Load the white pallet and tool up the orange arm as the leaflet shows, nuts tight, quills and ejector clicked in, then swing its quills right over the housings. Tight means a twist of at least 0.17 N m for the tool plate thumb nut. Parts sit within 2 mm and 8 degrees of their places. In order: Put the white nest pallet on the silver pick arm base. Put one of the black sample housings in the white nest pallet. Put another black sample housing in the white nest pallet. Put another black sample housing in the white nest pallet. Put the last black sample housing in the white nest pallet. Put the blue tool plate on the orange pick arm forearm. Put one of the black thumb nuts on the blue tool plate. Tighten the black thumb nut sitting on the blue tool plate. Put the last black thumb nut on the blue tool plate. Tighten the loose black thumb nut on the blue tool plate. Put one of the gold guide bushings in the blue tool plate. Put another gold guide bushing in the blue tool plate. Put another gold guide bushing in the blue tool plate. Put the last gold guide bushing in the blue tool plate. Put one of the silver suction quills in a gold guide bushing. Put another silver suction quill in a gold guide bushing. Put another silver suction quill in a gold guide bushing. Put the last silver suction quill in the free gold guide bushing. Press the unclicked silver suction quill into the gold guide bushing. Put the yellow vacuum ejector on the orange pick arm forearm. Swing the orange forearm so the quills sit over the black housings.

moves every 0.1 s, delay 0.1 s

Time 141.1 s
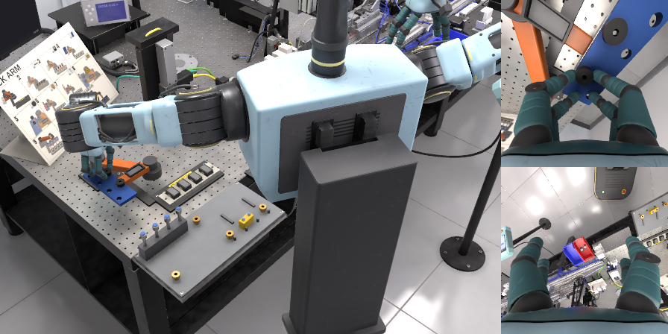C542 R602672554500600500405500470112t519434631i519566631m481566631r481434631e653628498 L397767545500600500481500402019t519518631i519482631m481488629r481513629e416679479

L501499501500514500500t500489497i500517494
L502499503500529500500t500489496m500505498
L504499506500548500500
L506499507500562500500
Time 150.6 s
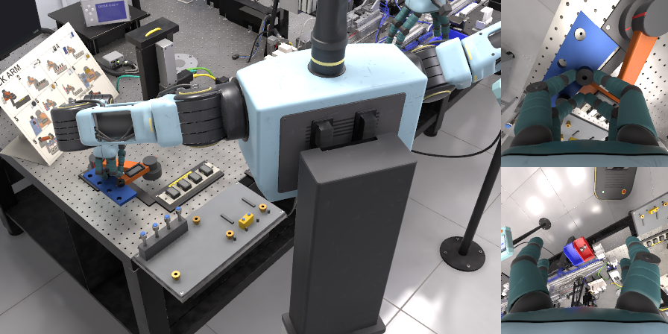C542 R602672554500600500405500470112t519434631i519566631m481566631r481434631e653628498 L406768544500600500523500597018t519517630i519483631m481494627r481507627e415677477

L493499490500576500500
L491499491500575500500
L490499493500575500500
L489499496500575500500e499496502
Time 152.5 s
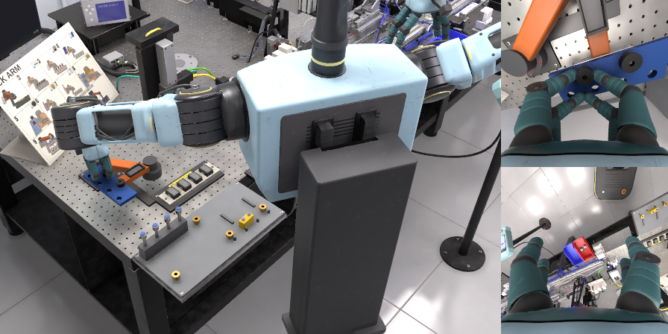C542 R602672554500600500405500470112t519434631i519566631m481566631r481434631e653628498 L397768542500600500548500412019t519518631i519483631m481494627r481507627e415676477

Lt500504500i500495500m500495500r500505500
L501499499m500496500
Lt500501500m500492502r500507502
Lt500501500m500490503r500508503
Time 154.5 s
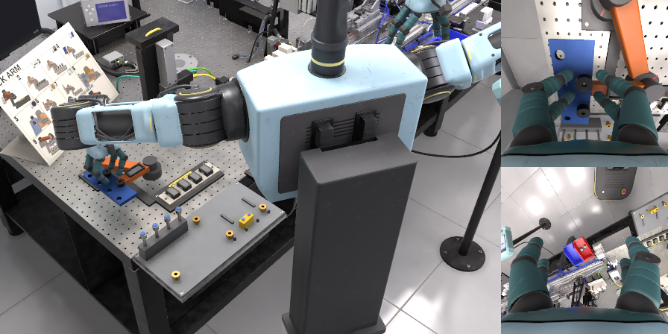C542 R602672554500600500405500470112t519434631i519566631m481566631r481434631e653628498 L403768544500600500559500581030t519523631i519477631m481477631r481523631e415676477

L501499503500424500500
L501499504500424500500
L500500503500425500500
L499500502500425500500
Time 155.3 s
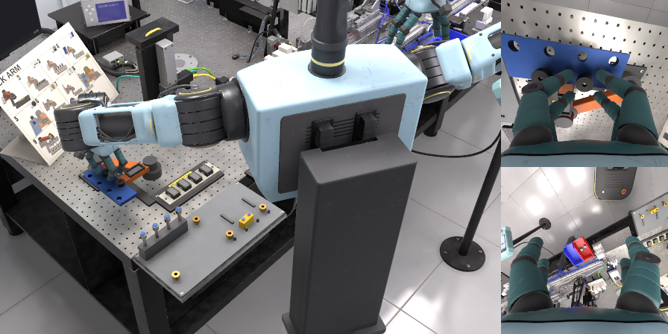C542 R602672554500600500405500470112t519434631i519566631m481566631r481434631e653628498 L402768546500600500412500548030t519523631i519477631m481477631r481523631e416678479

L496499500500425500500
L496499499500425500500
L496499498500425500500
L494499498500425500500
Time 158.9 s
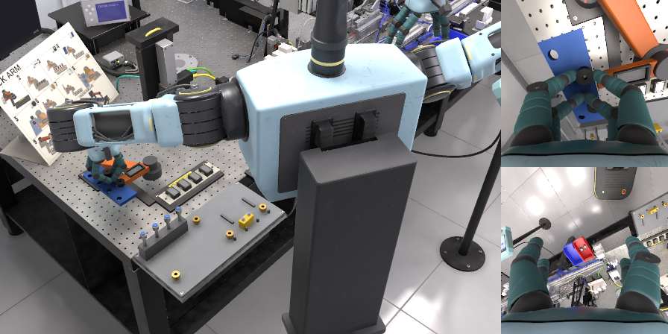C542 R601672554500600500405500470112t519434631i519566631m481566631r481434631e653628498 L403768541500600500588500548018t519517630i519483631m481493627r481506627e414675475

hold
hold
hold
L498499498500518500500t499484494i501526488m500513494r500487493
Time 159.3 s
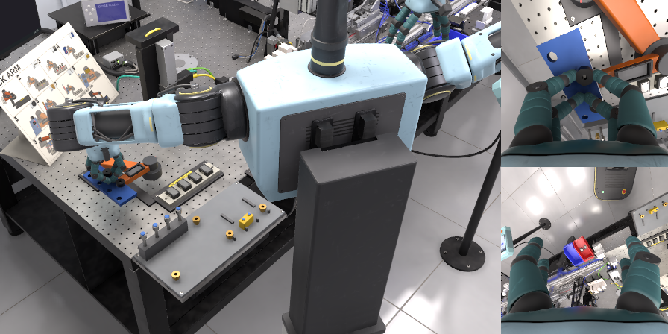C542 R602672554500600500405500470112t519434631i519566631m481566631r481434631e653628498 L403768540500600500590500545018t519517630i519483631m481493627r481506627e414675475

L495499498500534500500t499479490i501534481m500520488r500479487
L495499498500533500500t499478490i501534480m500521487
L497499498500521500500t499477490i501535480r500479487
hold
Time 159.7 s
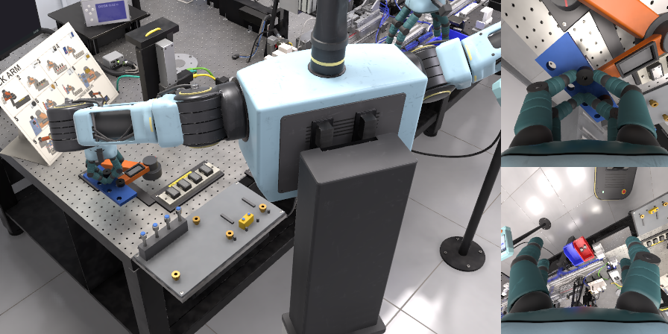C542 R602672554500600500405500470112t519434631i519566631m481566631r481434631e653628498 L402768540500600500598500517017t519517630i519484631m481495627r481505627e414675475

hold
hold
hold
L498499499500514500500t500476488i501537477m500523484r500476484
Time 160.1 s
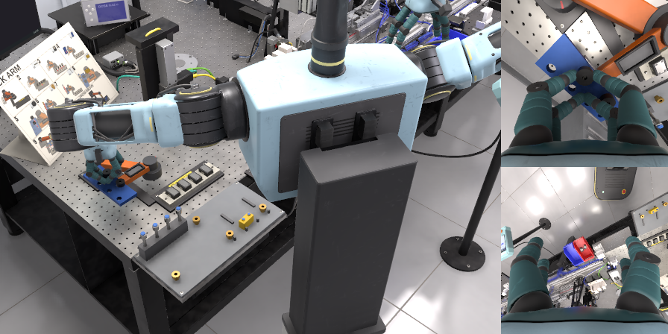C542 R602672554500600500405500470112t519434631i519566631m481566631r481434631e653628498 L402768540500600500599500513017t519517630i519484631m481495627r481505627e414675474

L496499499500525500500t500475487i501538476m500524483r500476483
L496499499500525500500
hold
hold
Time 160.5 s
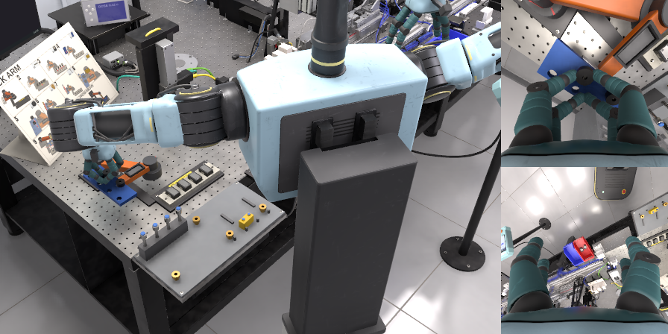C542 R602672554500600500405500470112t519434631i519566631m481566631r481434631e653628498 L401768540500600500600500492016t520516630i519484631m481495627r481505627e414675475

hold
hold
hold
L498499500501514500500
L496499500501525500500
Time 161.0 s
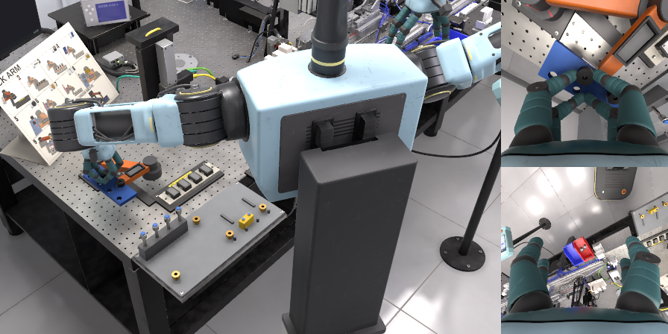C542 R602672554500600500405500470112t519434631i519566631m481566631r481434631e653628498 L401768540500600500599500489016t520517630i519484631m481495627r481505627e414675475

L497499500500524499500
L498499500500515500500
hold
hold
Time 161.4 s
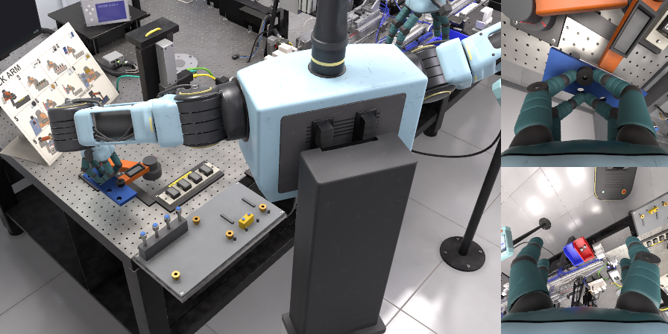C542 R602672554500600500405500470112t519434631i519566631m481566631r481434631e653628498 L400768540500600500595500468016t520517630i519484631m481495627r481505627e414675475

Li501538476m500524484
Lt498475488i501538476
L500499499500504500500i501538476
L499499499500509500500i502538476
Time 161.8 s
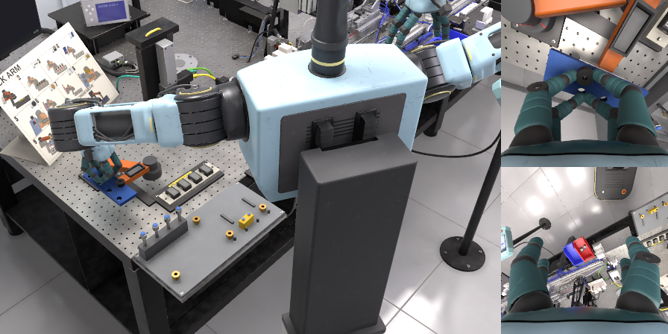C542 R602672554500600500405500470112t519434631i519566631m481566631r481434631e653628498 L400768540500600500594500466016t520517630i519484631m481495627r481505627e414675475

L499499499500510499500i502538476
L499499499500508499500i502538476
Li502538476
Li502538476
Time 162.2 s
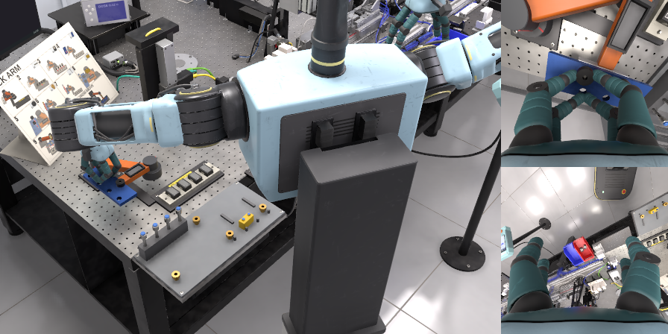C542 R602672554500600500405500470112t519434631i519566631m481566631r481434631e653628498 L399768541500600500591500458017t519517630i519484631m481495627r481505627e414676475

Li502538476
Li502538476
L500499499500502500500i502538476
L499499500500508500500i502538476
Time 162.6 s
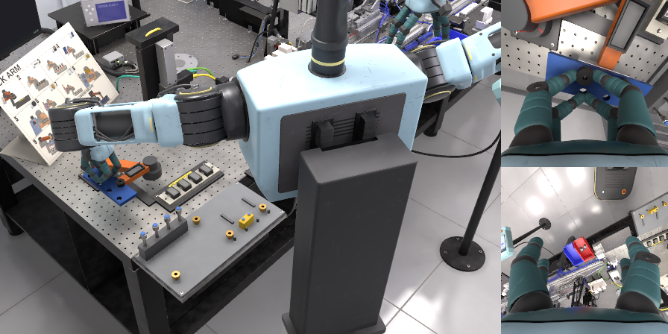C542 R602672554500600500405500470112t519434631i519566631m481566631r481434631e653628498 L399768541500600500590500457017t519517630i519484631m481495627r481505627e414676475

L498499500500514500500i502538476
L498499500501514500500i502538476
Li502538476
Li502538476
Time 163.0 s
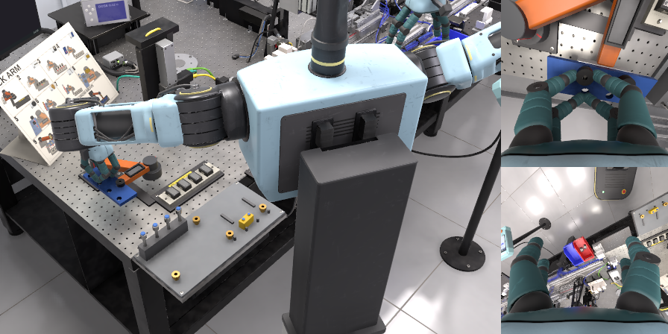C542 R602672554500600500405500470112t519434631i519566631m481566631r481434631e653628498 L399768541500600500585500447017t519517630i519484631m481495627r481505627e414676476

Li502538476
Li502538476
Li502538476
Lt500487495i501521491m500513493r500487493
Lt500499500i500499500m500501500r500501500
Lt500502500i500498500m500498500r500502500
Lt499504500i500496500m500496500r500504500
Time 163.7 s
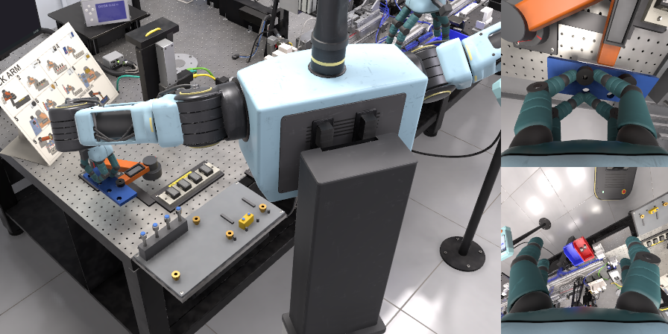C542 R602672554500600500405500470112t519434631i519566631m481566631r481434631e653628498 L399768541500600500584500446018t520518631i519483631m481494627r481506627e414676475

Lt499505500i500495500m500490501r500509501
Lt499506500m500488503r500512503
Lt500502500m500489503r500511503
L501499499m500492502r500508502
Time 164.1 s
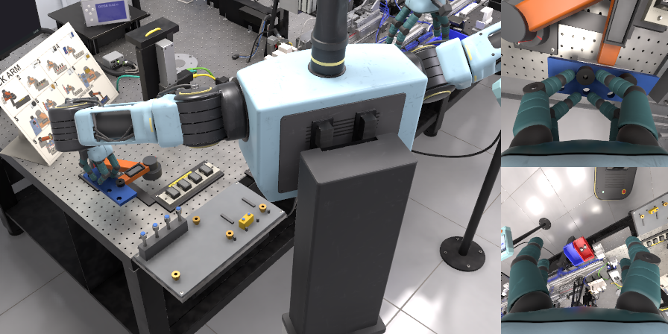C542 R602672554500600500405500470112t519434631i519566631m481566631r481434631e653628498 L398768541500600500584500445029t519523631i519478631m481486628r481514629e414676475

Lm500495501r500505501
hold
Lr500502501
hold
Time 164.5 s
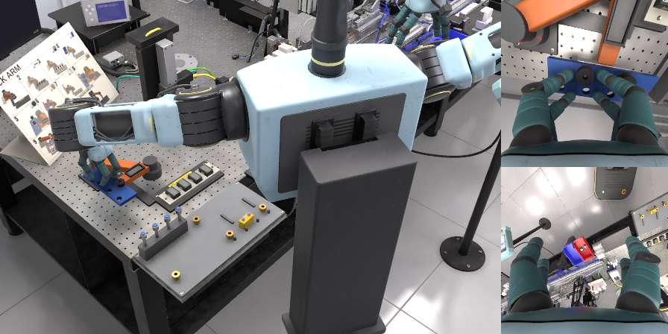C542 R602672554500600500405500470112t519434631i519566631m481566631r481434631e653628498 L399768541500600500584500445031t519524631i519477632m481478631r481522631e414676475

L501495499
L501487499
L502474496
L506458492500498500500
L514452481500497500500
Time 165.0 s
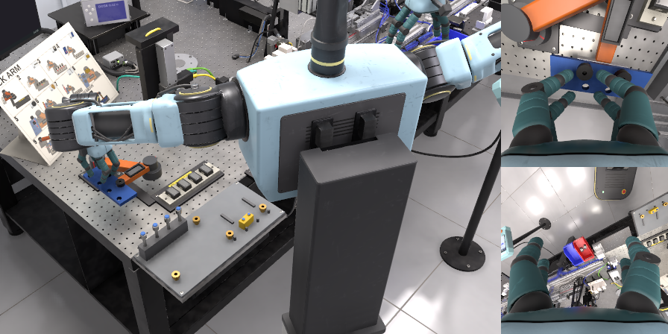C542 R602672554500600500405500470112t519434631i519566631m481566631r481434631e653628498 L399765541500600500584500445031t519524631i519477632m481478631r481523631e413674474

L524457467500496500500
L534472454499496500500
L540488446499495500500
L543499443499495499500t500499500i500504499m500502500r500496499
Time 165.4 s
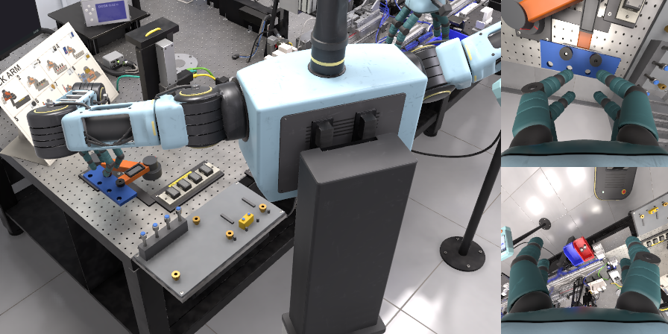C542 R602672554500600500405500470112t519434631i519566631m481566631r481434631e653628498 L405751532499600501585501448031t519524631i519477632m481478631r481523631e410667461

L544505442499495499500t500494498i500512496m500510497r500488496
L544508441499496498500t500498500i500505499m500503500r500495499
L545510441499496499500t500493498i500510497m500510497r500490497
L545513441499496499500t500502502i500494502m500495502r500506502
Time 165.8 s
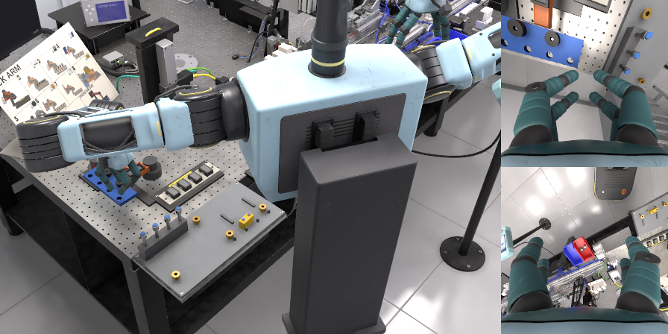C542 R602672554500600500405500470112t519434631i519566631m481566631r481434631e653628498 L420752512499600501588501453020t519520630i519484630m481483630r481515629e411662446

L544517441499496499500t500502501
L543522444500496499500
Re500500500 L541528446500495499500e506496484
L539534449500495499500
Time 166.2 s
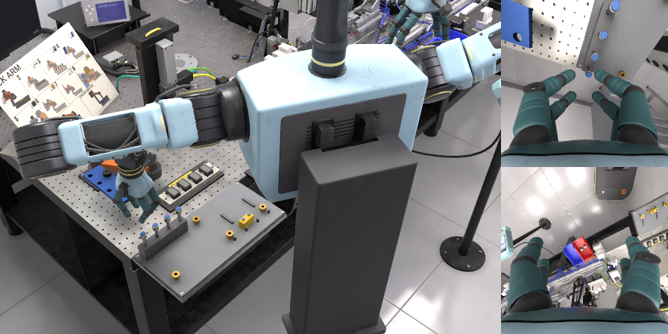C542 R602672554500600500405500470112t519434631i519566631m481566631r481434631e653628498 L434758494499600500590501457026t519521631i519479631m481479631r481520631e414658436

L536540452500495499500
L535544455500496499500
L532546458500496499500
L528541463
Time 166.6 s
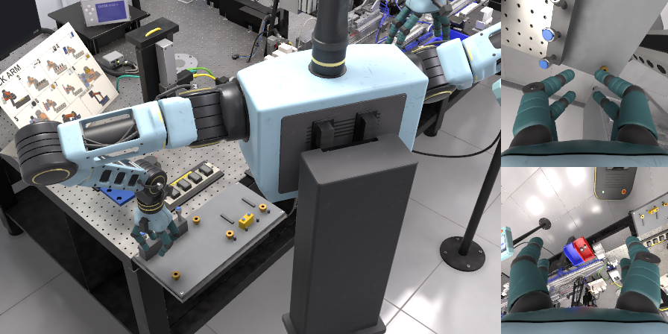C542 R602672554500600500405500470112t519434631i519566631m481566631r481434631e653628498 L445771478499600501593501462027t519521631i519478631m481478631r481521631e414660436

L522532471500498499500
L515521481
L508511489
hold
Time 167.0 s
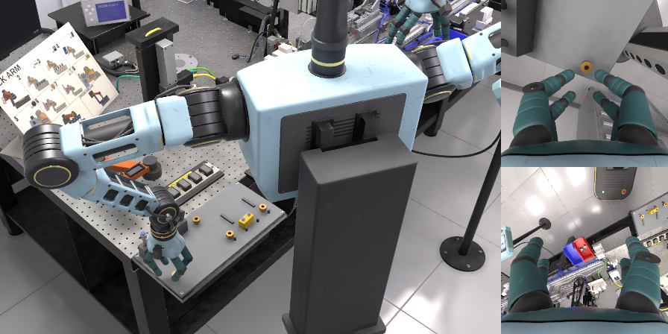C542 R602672554500600500405500470112t519434631i519566631m481566631r481434631e653628498 L452782470500600500593500464027t519521631i519478631m481478631r481521631e412667442

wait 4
L500500500
L499500500
hold
hold
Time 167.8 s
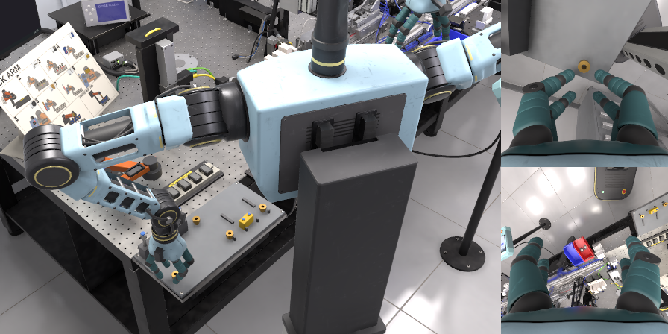C542 R602672554500600500405500470112t519434631i519566631m481566631r481434631e653628498 L452782469500600500593500464027t519521631i519478631m481478631r481521631e412668443

hold
L500505499500499500500
L500510499
L500517499
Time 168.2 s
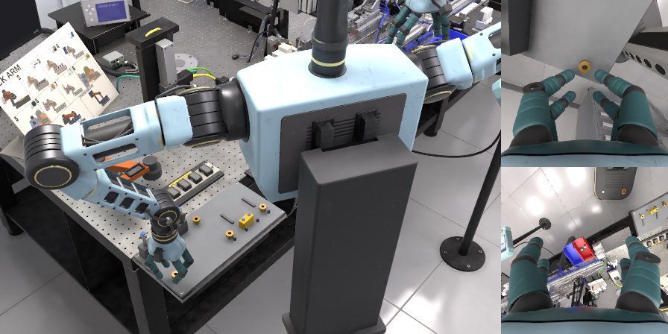C542 R602672554500600500405500470112t519434631i519566631m481566631r481434631e653628498 L452783469500600500594500465027t519521631i519478631m481478631r481521631e412668443

L500521500
L500520500
L500516500
L500509499
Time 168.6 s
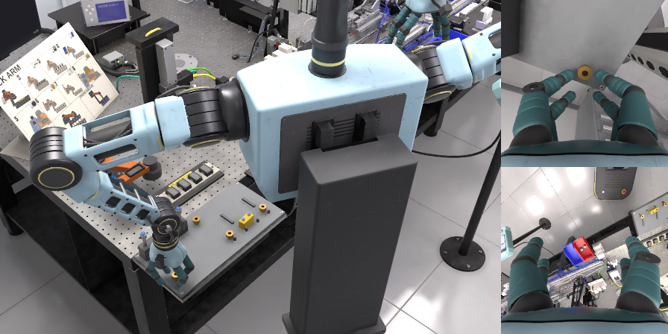C542 R602672554500600500405500470112t519434631i519566631m481566631r481434631e653628498 L452789469500600500594500465027t519521631i519478631m481478631r481521631e412672447

hold
hold
Lt500494500i500507500m500506500r500494500
Lt500497500i500503499m500503499r500498499
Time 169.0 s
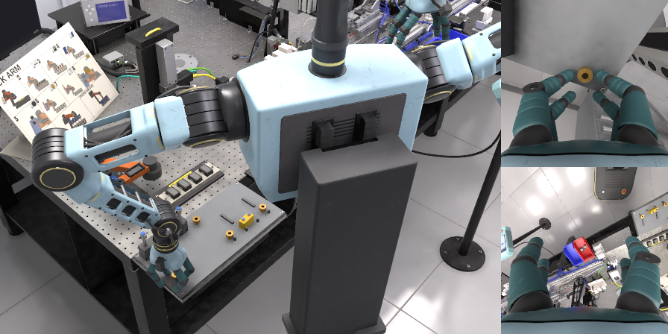C542 R602672554500600500405500470112t519434631i519566631m481566631r481434631e653628498 L452791469500600500594500465027t519521631i519478631m481479631r481521631e412674448

Lt500495498i500509497m500509497r500491497
Lt500495500i500505500m500505500r500495500
Lt500496501r500497501
Lt500502501i500498501r500498502
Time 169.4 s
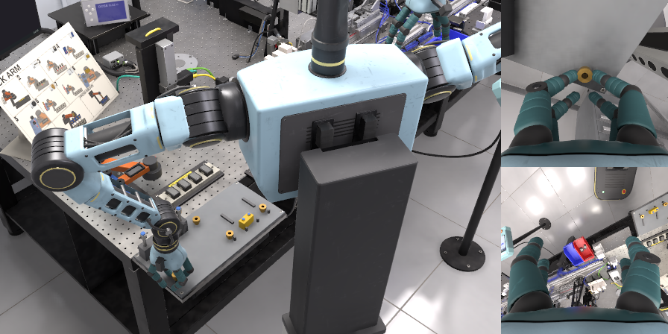C542 R602672554500600500405500470112t519434631i519566631m481566631r481434631e653628498 L452791469500600500594500465016t519516631i519484631m481486630r481514630e412674448

Lt500500499i500502499m500502500r500499500
Lt500493497i500510496m500507497r500493497
Lt500488496i500517494m500514494r500487494
Lt500486495i500520491m500517492r500483492
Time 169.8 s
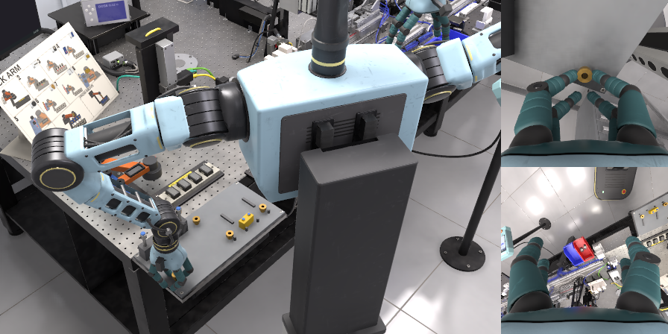C542 R602672554500600500405500470112t519434631i519566631m481566631r481434631e653628498 L452791469500600500594500465015t519516631i519484631m481490630r481510630e412674448

Li500520491m500512494r500488494
Li500521491
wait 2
L500492500
L500481500
L496463504500501500500
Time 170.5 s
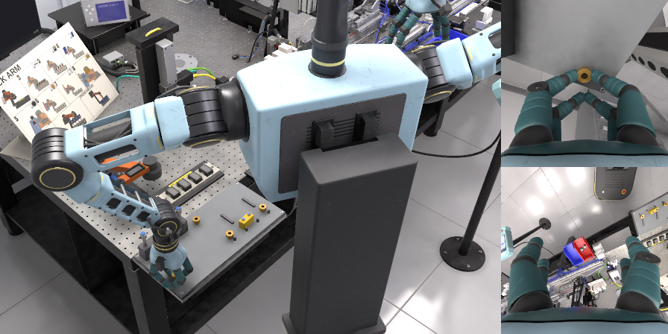C542 R602672554500600500405500470112t519434631i519566631m481566631r481434631e653628498 L452790469500600500594500465014t519515630i519485631m481494628r481506628e412674448

L492449509500503500500
L482444520500504500500
L473447531500505500500
L464457542501505500500
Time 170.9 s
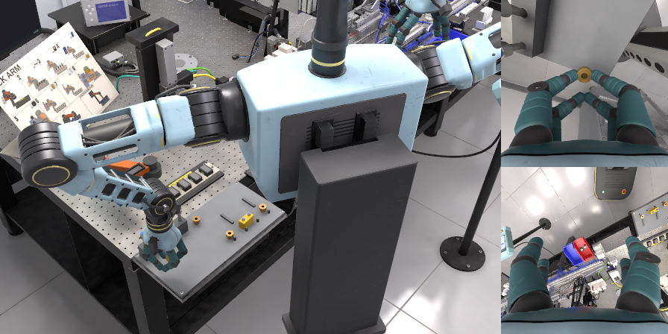C542 R602672554500600500405500470112t519434631i519566631m481566631r481434631e653628498 L448775473500600500593500463014t519515630i519485631m481494628r481506628e413663439

L458466549501506500500
L454474554501506500500
L452480556500505500500
L452487557501505500500
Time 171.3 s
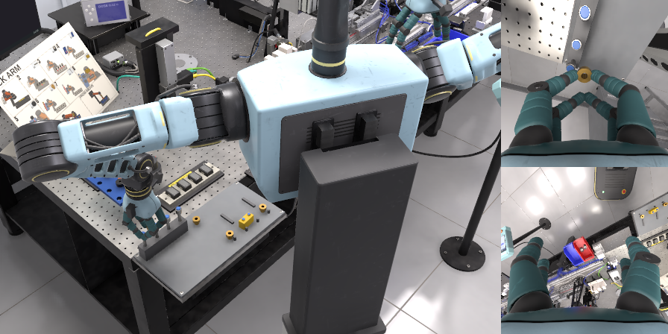C542 R602672554500600500405500470112t519434631i519566631m481566631r481434631e653628498 L435764489500600501590500457014t519515630i519485631m481494628r481506628e414658435

L452493557501505501500
L453500556501505501500
L455506552501505501500
L463509543501504501500
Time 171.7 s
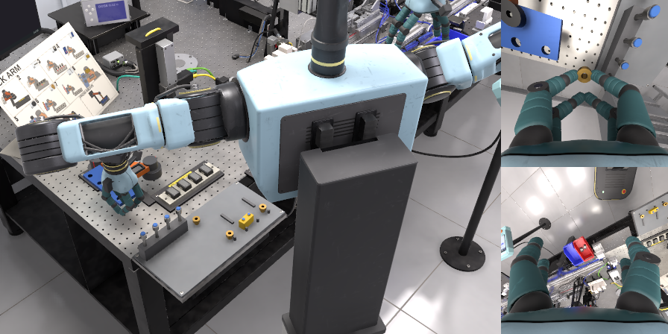C542 R602672554500600500405500470112t519434631i519566631m481566631r481434631e653628498 L419762507500600501588500452014t519515630i519485631m481494628r481506628e412662443

L473509531501503501500
L485506517
L493503507
hold
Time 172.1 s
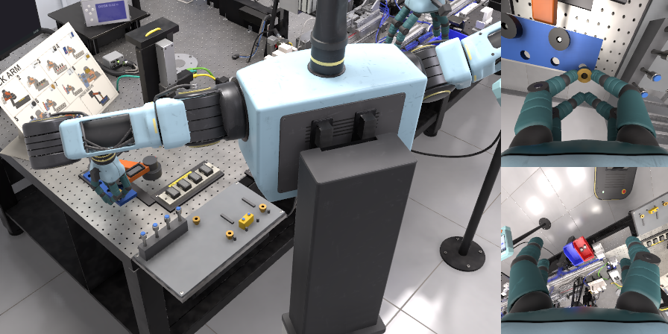C542 R601672554500600500405500470112t519434631i519566631m481566631r481434631e653628498 L411765517500600501586501449014t519515630i519485631m481494628r481506628e411667453

hold
hold
hold
L501502499501500500500
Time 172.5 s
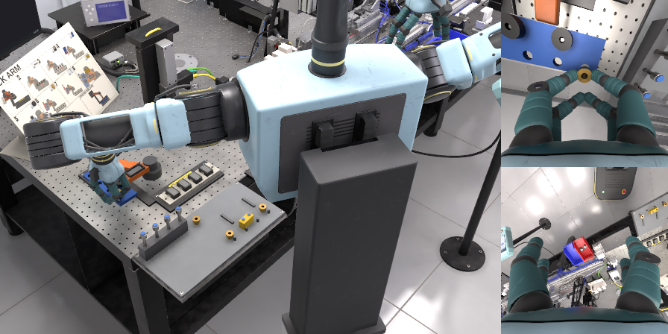C542 R602672554500600500405500470112t519434631i519566631m481566631r481434631e653628498 L410765518499600501586501449014t519515630i519485631m481494628r481506628e411667453

L501505499502500501500
L501505499
L501505498
L501504499
